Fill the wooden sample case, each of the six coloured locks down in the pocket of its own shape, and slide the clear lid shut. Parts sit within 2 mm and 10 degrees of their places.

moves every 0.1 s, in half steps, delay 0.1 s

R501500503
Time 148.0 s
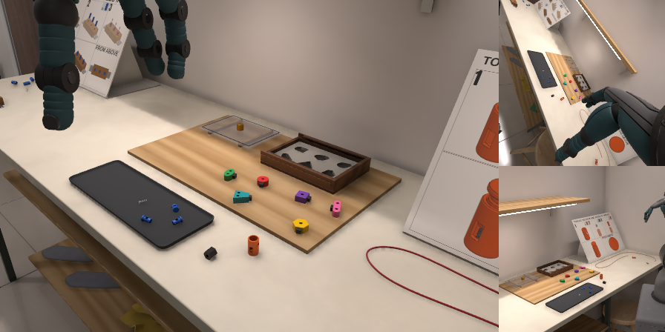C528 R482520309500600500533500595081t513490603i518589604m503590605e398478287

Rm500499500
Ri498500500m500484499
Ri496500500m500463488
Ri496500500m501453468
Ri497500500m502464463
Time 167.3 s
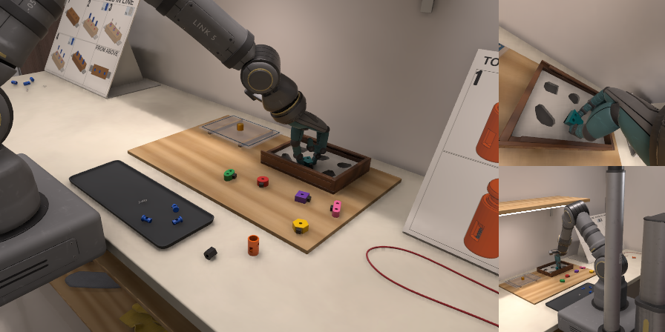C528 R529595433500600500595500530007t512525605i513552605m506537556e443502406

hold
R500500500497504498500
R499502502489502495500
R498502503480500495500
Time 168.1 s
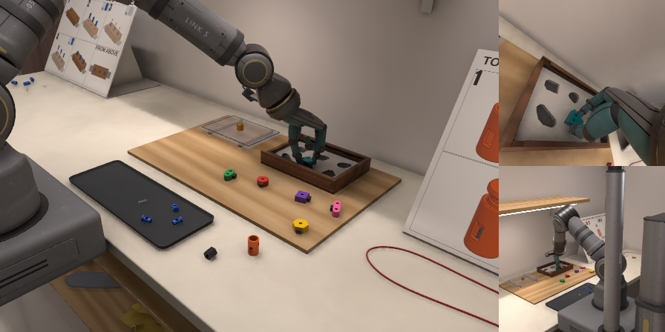C528 R529595433505599488597498526007t512525605i513552605m505536556e437506416

hold
hold
hold
R500502500
R502502501
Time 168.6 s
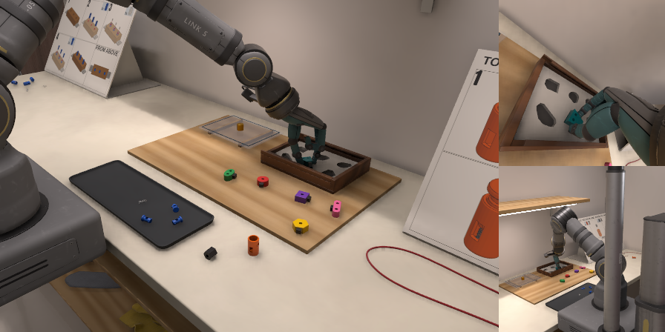C528 R529595433506599486597498526007t513525605i513552605m505536557e436508418

hold
Rt500503499i500496499
Rt500501500i500499500
Rt500499500i500501500
Rt500499500i500501500
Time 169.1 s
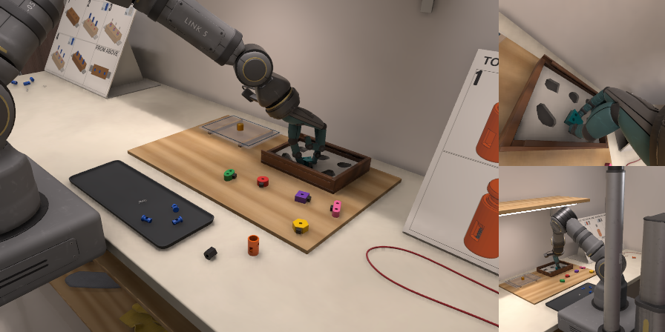C528 R529595433506599486597498526007t512525605i513553606m505536557e436508419

Rt500498500i500502500
Rt500497500i500502500
Rt500495500i500504500
Rt501494500
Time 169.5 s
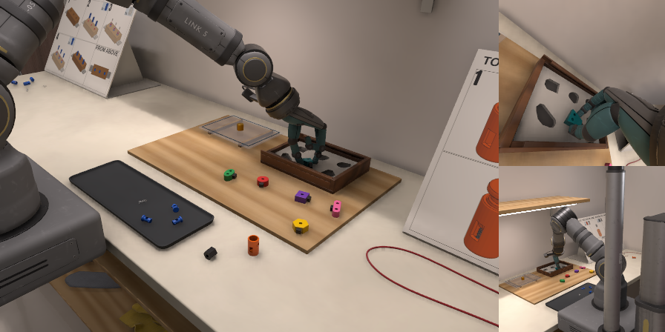C528 R529595433506599486597498526010t512523604i513555606m505537557e436508419

Ri500504499
Rt501495500
R500500500i500501500
Rt501496501
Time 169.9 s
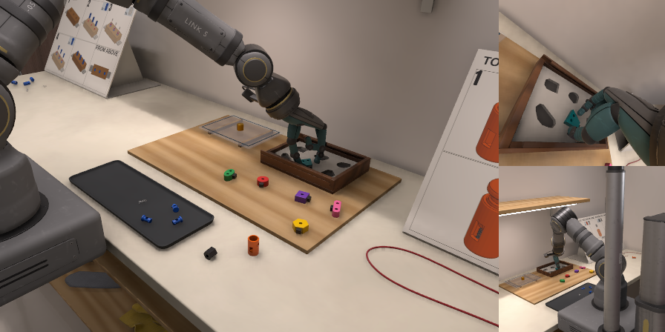C528 R529595433505599486597498526015t513520604i513559605m505537557e436508419

R500498500i500499501
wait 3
R500494496515500507500t500499500
R501488494528500512500
R503478495528500512500t500501500
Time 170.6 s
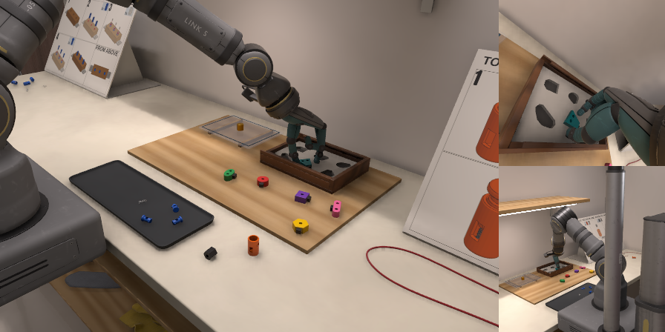C528 R529595433505599487597499526017t513518605i513558606m505537557e436507418

R504470493519496507500t499500500i500503500m500500502
R507470474510478504500t500495500i500508500m500499503
R513472445503454502500t500492499i500510499e541466396
R521474412502430501500m500500503e558472369
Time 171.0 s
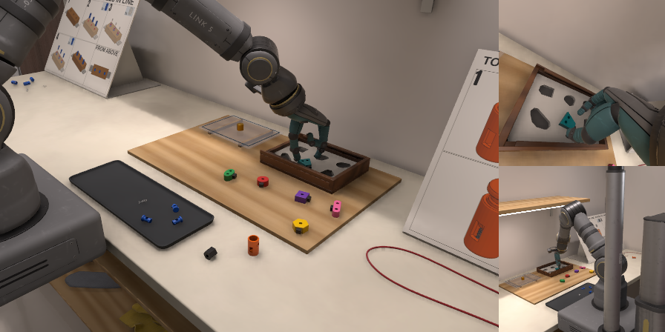C528 R529591432500600499596501528019t513517605i513561606m505536559e441502408

R528474393502410501500t500496500m500501503
R532480379503396499500
R536488369504386498500
R531498373504394498500
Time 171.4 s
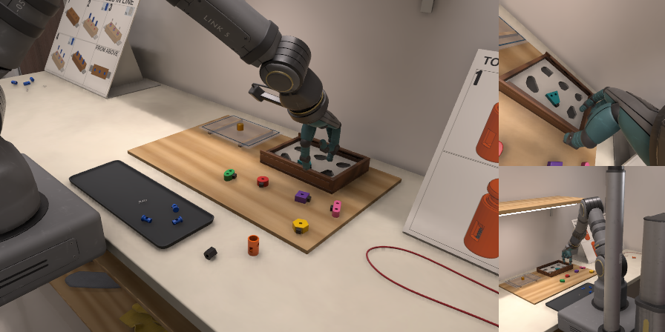C528 R532588417498600499576502565030t513510605i513568605m505536562e450499388

R525506391503410499500
R515512422503438499500
R507514458
R503512483500486500500
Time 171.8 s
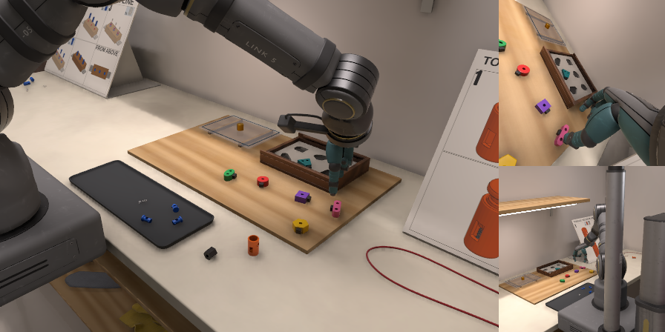C528 R537588400500600500533500594030t513510605i513569605m505537562e461508375

hold
hold
hold
hold
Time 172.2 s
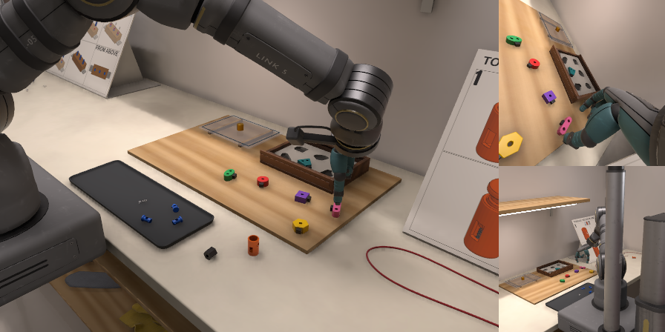C528 R537590398500600500527500596030t513510605i513569605m505537562e462510374

R500512500
R500524500
R498536499
R498538499
R500532500
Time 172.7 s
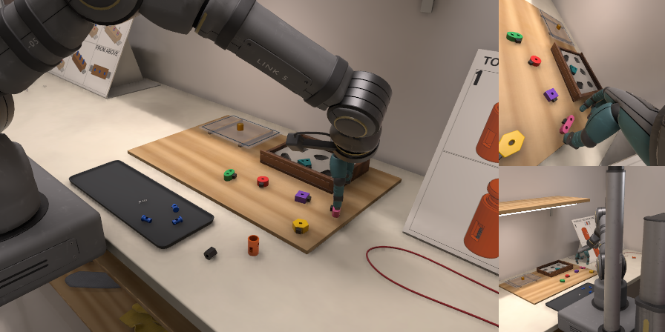C528 R537593398500600500527500596030t513510605i513569605m505537562e463511374

R500524500
hold
hold
R499502502
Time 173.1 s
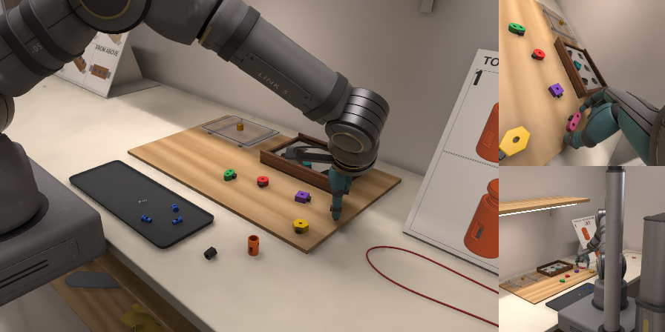C528 R537597397500600500527500596030t513510605i513569605m505537562e464513374

Rt500504500i500497501
Rt500506500i500495501
Rt500506500i500495500
Rt500505500i500495500
